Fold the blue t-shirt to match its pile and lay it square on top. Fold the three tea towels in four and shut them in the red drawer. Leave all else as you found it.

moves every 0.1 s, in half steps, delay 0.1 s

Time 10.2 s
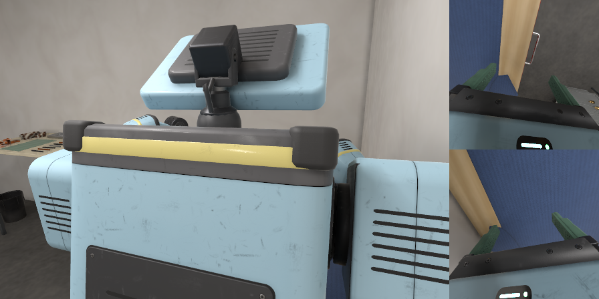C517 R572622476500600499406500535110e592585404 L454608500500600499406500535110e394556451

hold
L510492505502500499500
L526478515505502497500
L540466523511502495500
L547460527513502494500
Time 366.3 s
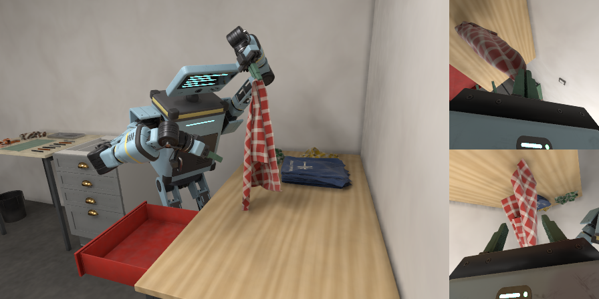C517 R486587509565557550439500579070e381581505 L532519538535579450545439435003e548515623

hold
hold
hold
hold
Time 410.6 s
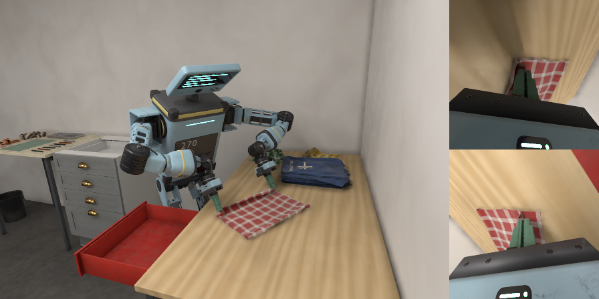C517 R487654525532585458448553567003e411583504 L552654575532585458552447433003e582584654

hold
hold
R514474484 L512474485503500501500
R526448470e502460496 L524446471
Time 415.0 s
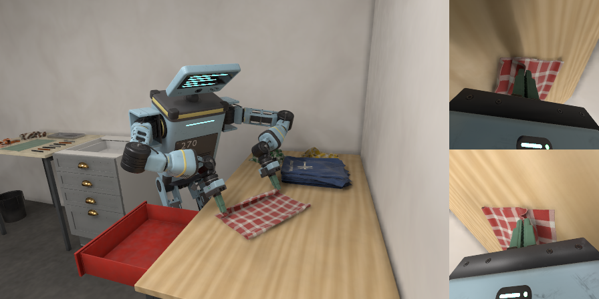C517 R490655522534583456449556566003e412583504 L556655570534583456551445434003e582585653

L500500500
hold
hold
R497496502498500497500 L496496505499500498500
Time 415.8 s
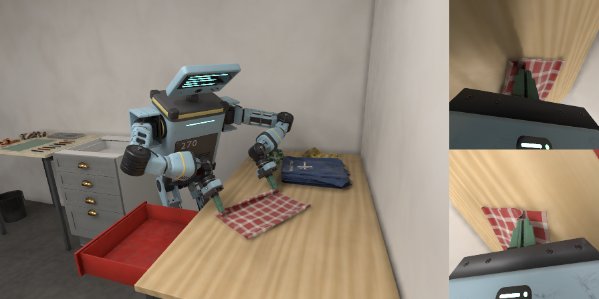C517 R488654524537580452452560564003e411584505 L554654573537580453549440436003e582586655

R489506513495500499500 L487502517496500498500
R489508516496500498500 L488506519496500498500
R488508515 L487506517498500497500
R494506509499500498500 L492504510
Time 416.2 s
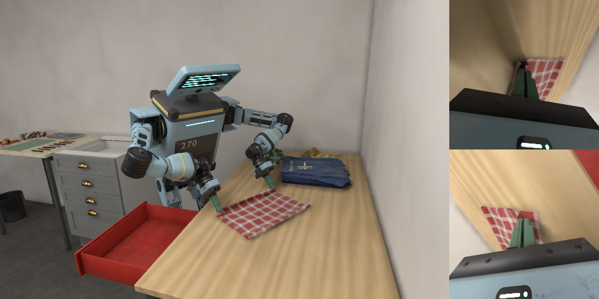C517 R486655527538578450453563562003e411587505 L551655577538578450547437438003e581588657

hold
L500500500
hold
R500500500500500500511 L500500500500500500511
L500500500
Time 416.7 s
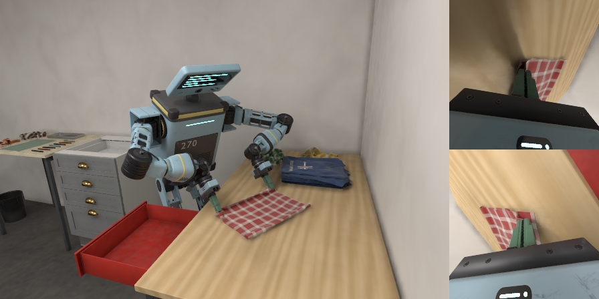C517 R485656528538577450453563562004e411587505 L551655577538578451547437438003e581588657

hold
hold
R498498501 L498498501
R494492506 L494492506
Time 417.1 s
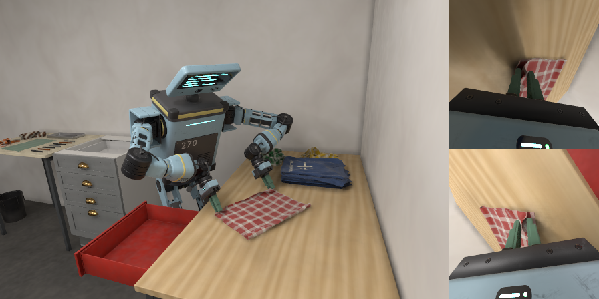C517 R485656528538577450453563562014e411587505 L551655577538578451547437438014e581588657

R490482511 L491482512
R487474517e502484496 L487474517
R485472521 L485470518e504484507
R491480512 L491480512
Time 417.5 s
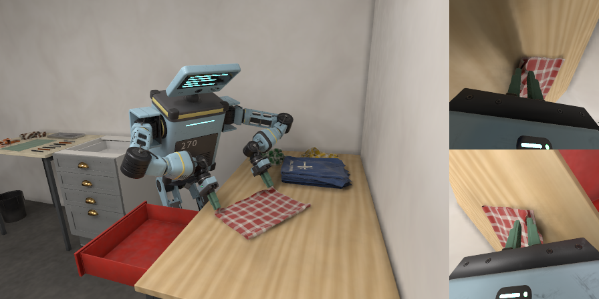C517 R483651531539577450453563562014e411585505 L548651580538578450547437438014e582586659

L498494504500500500500
R500502500
hold
hold
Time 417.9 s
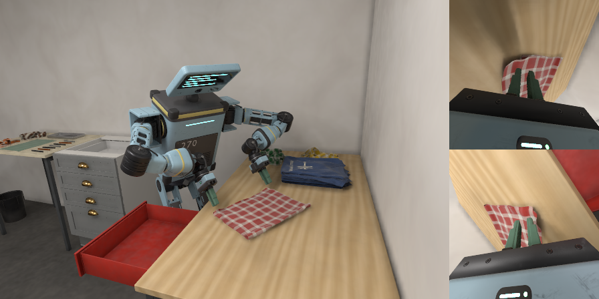C517 R482649532538577450453563562014e411584505 L548649581538578450547437438014e582586659

R507494507510512501532 L507490481509512499532
R512490516519524500500 L516480465517526501500
R516490518521528499500 L519478458520530502500
R516492518521528499500 L517480459521528499500
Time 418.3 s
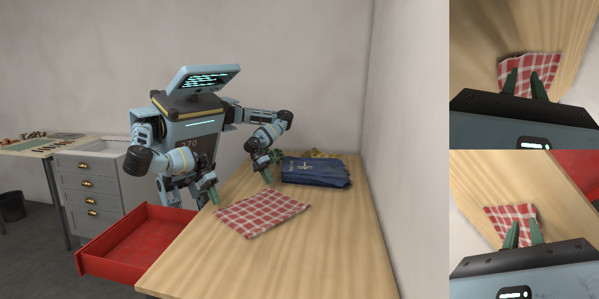C517 R484648534533582453461557572036e415586505 L550646576532582453539443428042e583580657

R516492518521528499500 L513480457520528497500
R518492517520528497500 L513482457518528498500
R518494517517528497500 L512484458518528498500e497466464
R518496517517526497500 L512486458517526497500
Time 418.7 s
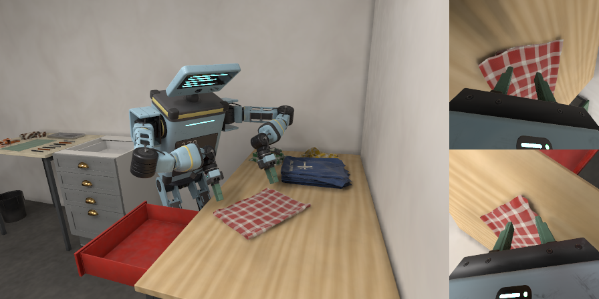C517 R487647537525588459477547585046e419587507 L553643568525588458523453415046e582575652

R517496516517526497500 L509488457516526495500
R517496516516526495500 L506490456516528495500
R519498516514526496500e521506508 L506492456514528496500
R520498518514526496500 L506492456514526496500
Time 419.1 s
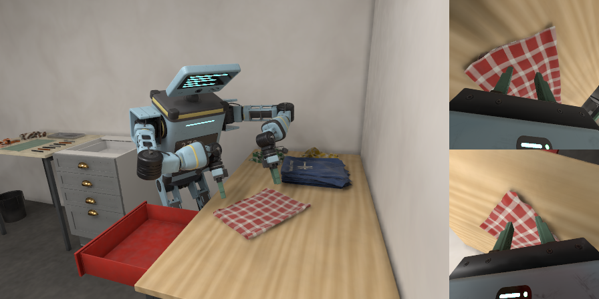C517 R491646541519592466499534594046e424591509 L555640557519592466500465406046e580568640

R519498516514526496500 L503494458514526496500
R518500517512526497500 L500498458511526495500
R518500517510526496500 L499498456510526496500
R520502518511526495500 L497500457511526498500
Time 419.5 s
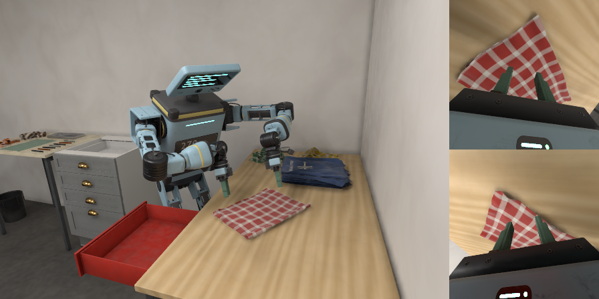C517 R496645545515595472520525595046e429594512 L555639547515595472480475405046e577567630

R521504515512526497500 L496504455511526498500
R521504515511526498500 L496506455511526495500
R521506515510526496500 L496506455510526494500
R521506515510526496500 L495508454509526495500
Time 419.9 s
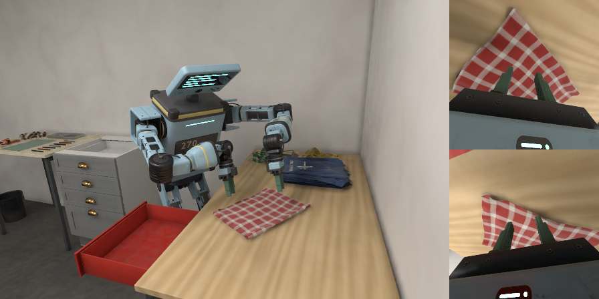C517 R500646548512597477537518591046e433597514 L554640539512596477463483409046e573567622

R521510515510526496500 L492512453509526495500e468504452
R524510516509526495500 L492512453509526495500
R524512516509526495500 L491512451507526496500
R524512516509526495500 L491516451507526496500
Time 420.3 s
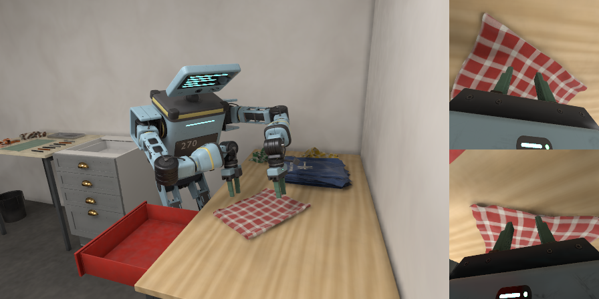C517 R506648552510598482557509582046e438602518 L553642527511598481442491419046e564570609

R524512516507526496500e517510516 L491520451506526494500
R523516514508526498500e518510517 L489520451506528494500
R524516513510528496500e516516518 L486522450505528492500
R523516514508526498500 L486522454503524493500
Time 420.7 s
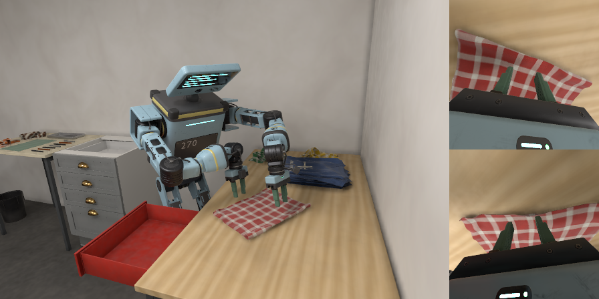C517 R511651556509599486573503568046e441605522 L550647516511598484426498432046e552575598

R513510511504514500500 L492512472502514496500
R504502502502504499500
L500500500
hold
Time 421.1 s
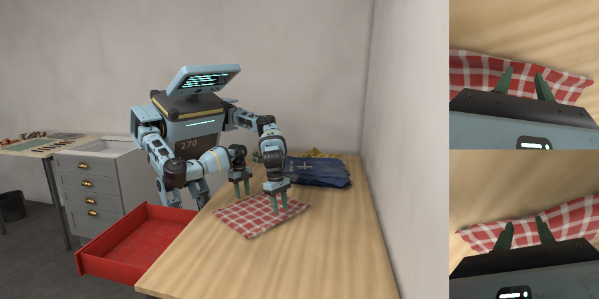C517 R513653557509599488579500561046e443606524 L548649511512598485420500439046e548577595

hold
hold
R495500508496500498500
R488500515495500496500
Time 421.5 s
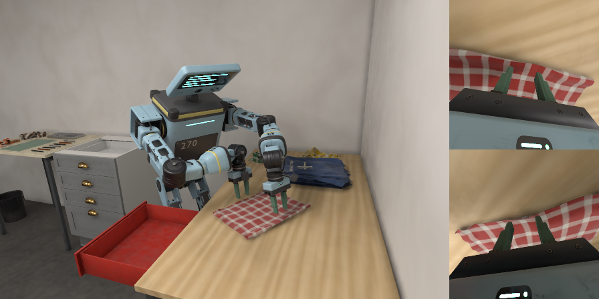C517 R513653558510599487579500561046e443606524 L549649511512598484421500439046e548577595

R486500516495500496500
R487502513495500496500
R488502512493500497500
R492504510492500495500
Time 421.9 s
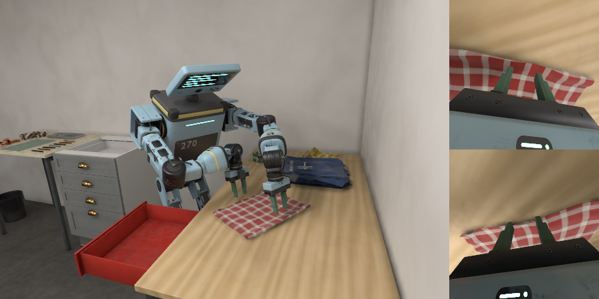C517 R510653561513598483579500561046e442607524 L548649511512598484421500439046e548577595

R495508510494500494500
R494512509494500494500
R494516506492500495500
R496516505492500495500
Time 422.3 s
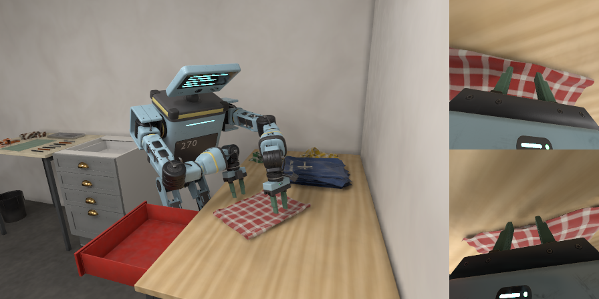C517 R509656563517596478579500561046e441609525 L548649511512598484421500439046e548577595

R498510504
hold
hold
R502502499508500505492 L501504497
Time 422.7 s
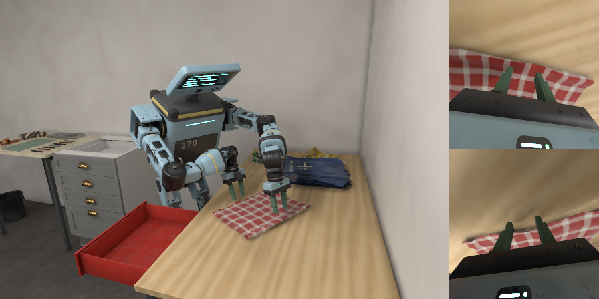C517 R508657563518595476579500561046e441610525 L548649511512598484421500439046e548577595

R504504495513502511500 L502506496
R506506494516502511500 L502508496
R506504494516500511500 L501508497
R505502492513500511500e503492498 L501508497
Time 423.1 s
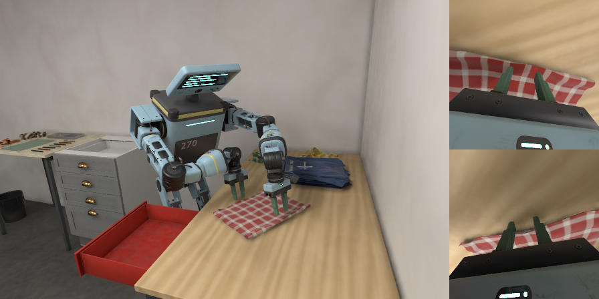C517 R509658562510599487580500560038e441610525 L549651510512598485421500439046e547578594

R506502494511500507500 L502508496
R507502493510500508500 L502510496
R508502490510500508500 L501510495
R509500488509500506500 L502508496
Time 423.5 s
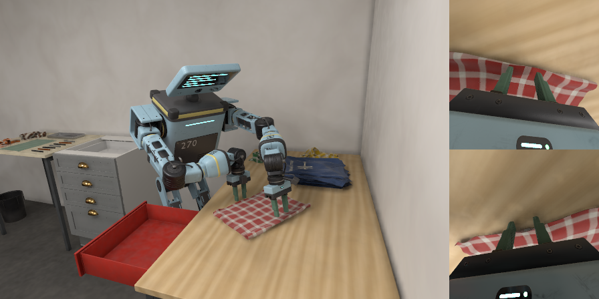C517 R511658561504600494580500560038e442609525 L549652509512598484421500439046e546580593

R509500488508500505500 L502510496
R508500490 L502510496
R508502490501500502500 L501508497
R507500489501500502500 L502506499
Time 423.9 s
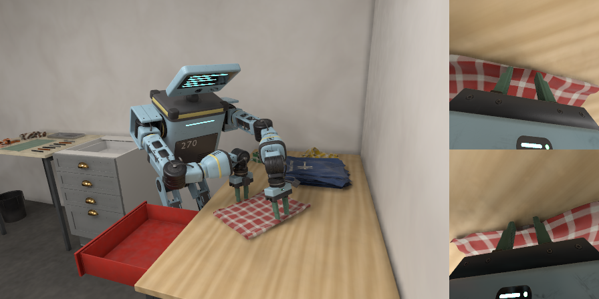C517 R513659558501600499580500560038e443608525 L550654508512598484421500439046e543582592

R507500489 L500506500
R510500489501500502500 L500506500
R508500490 L502506499
R507500489 L502506499
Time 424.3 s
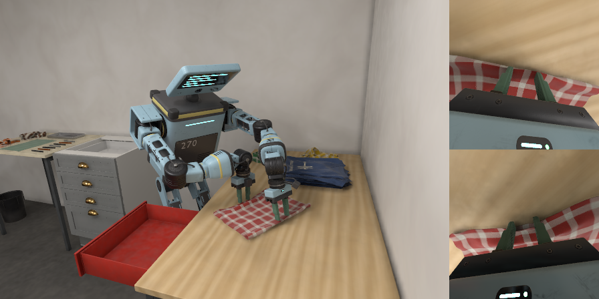C517 R515659556500600500580500561038e444608526 L550656508512598484421500439046e543583592

R507500489 L500506500
hold
hold
hold
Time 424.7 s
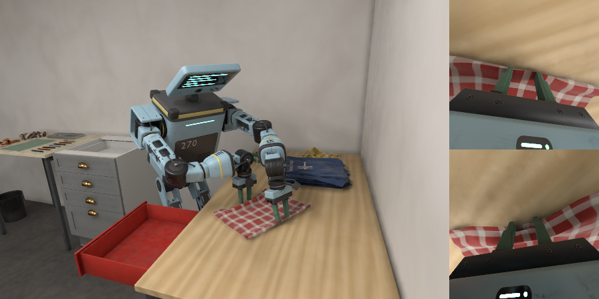C517 R515658554500600500580500560038e444607526 L550657508512598484421500439046e542583592

R500498500
R502496499502500499500
hold
R502498499
R503500498
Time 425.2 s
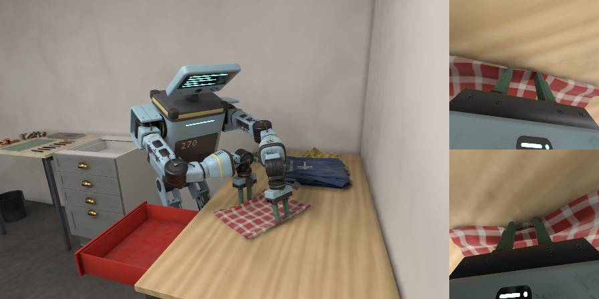C517 R516658554500600501580499560038e444607526 L550657508512598484421500439046e542583592

R502500496
R504500495
R504500495
R502500496
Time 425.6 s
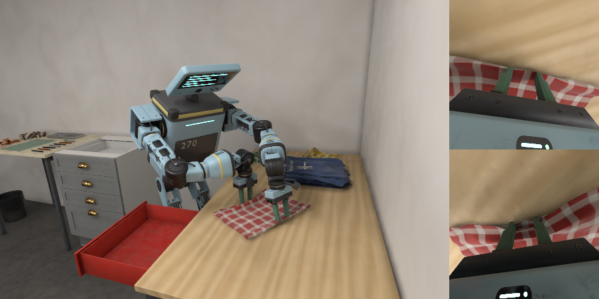C517 R517658553500600501580500560038e444607526 L550656508512598484421500439046e543583592

hold
R500500500
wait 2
R500504500 L502502499
R500506500 L502504499
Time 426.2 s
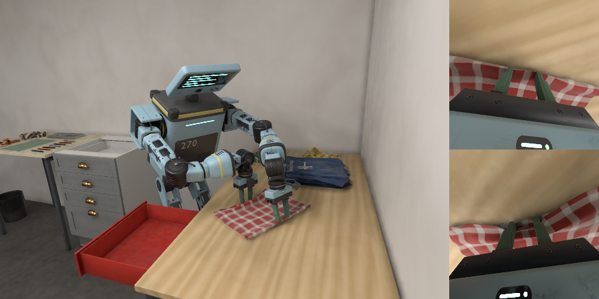C517 R517658553500600501580499560038e444607526 L550657508512598484421500439046e542583592

R500506500 L499506498
R500506500 L499506498
R500506500 L500506500
R500506500 L502506499
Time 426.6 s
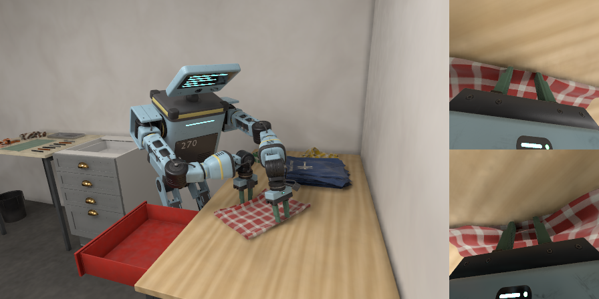C517 R517659553500600501580499560038e444607526 L550658508512598484421500439046e542584592

R500506500 L502506499
R500508500 L499506498
hold
hold
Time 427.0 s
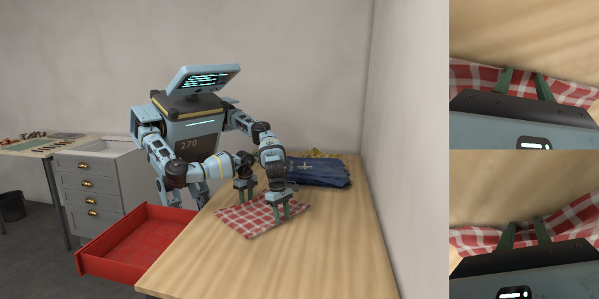C517 R517660553500600500580500560038e444608526 L550659508512598484421500439046e540585591

hold
L503502501
R500506500 L502504499
L502506499
L502506499
L502506499
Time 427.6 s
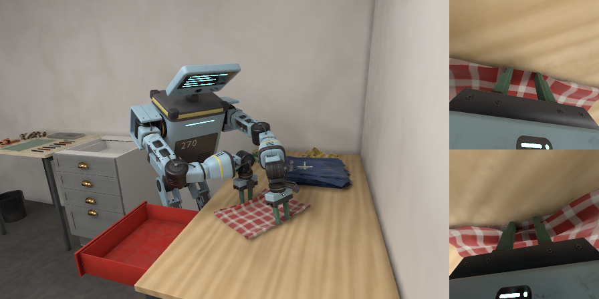C517 R517660553500600500580500561038e444608526 L550659508512598484421500439046e540585591

hold
hold
R500506500500498500491 L502506499500500500491
hold
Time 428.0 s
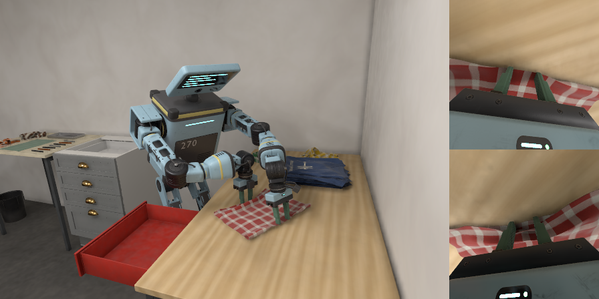C517 R517660553500600500580500561037e444608526 L550659508512598484421500439045e540585591

R500506500500500500491 L500506500500500500491
hold
R499506498501500502491 L500506500500500500491
hold
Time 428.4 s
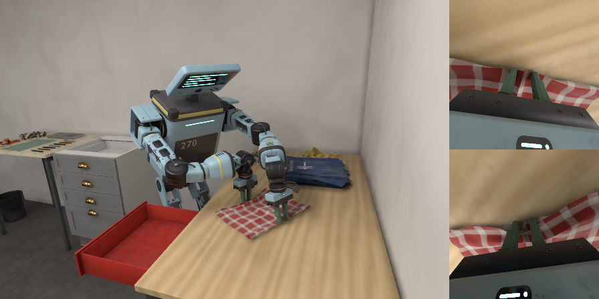C517 R517660553500600500579500561014e444608526 L550659508512598484421500439022e540585591

R499506498500500500494 L501506502500500500491
hold
R500506500500500500497 L500506500500500500494
hold
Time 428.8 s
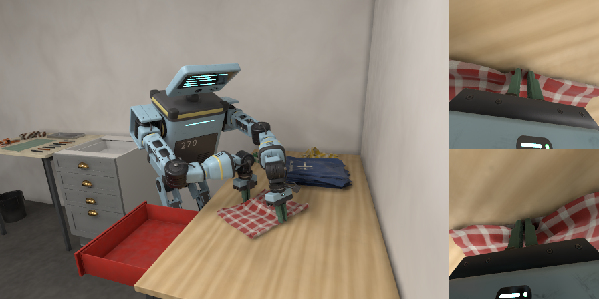C517 R517660553501600500579499561002e444608526 L550659508512598483421500439008e541585591

R500506500501502502497 L501506502501500502497
hold
R500506500500500500500 L502506499500500500497
hold
